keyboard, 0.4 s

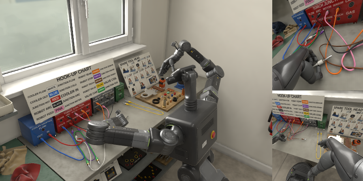R 225 643 1466, -15 79 -60, -70 34 62, 96, tips 15 -12 123, 21 106 124, 4 106 125, -13 107 122, -28 104 102. L -179 979 1159, -1 97 23, 100 0 5, 8, tips 18 -30 106, 18 -63 108, 6 -43 75, -10 -40 66, -21 -39 60. Base. Camera 974, 1 47 88, 100 -2 0

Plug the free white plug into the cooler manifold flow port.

L> r3 x8 thumb 0 -5 0 index 1 7 0
